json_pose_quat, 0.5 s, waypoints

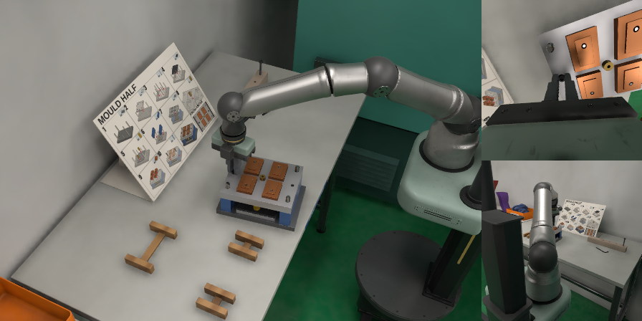R 576 410 975, 0 0 -100, -100 6 0, 10. Base. Camera 140 1263 1991, 30 -63 -72, -90 -43 0
{"arm": {"position": [0.576, 0.410, 0.975], "rotation": [0.001, 0.687, -0.727, -0.002], "gripper": 0.010}, "base": [0.000, 0.000, 0.000]}

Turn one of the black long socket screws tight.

{"arm": {"rotation": [-0.002, 0.481, -0.877, -0.002], "gripper": 0.000}}
